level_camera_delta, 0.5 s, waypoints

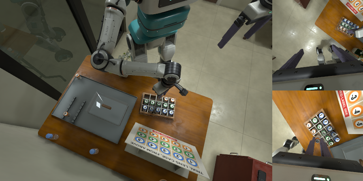R 148 738 270, 1 100 0, -83 1 -56, 22. L 424 472 422, 0 100 0, -93 0 -38, 128. Base. Camera 852, 1 93 37, 100 -1 0

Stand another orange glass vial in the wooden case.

R499527499500500501488 L500500500 B500500500
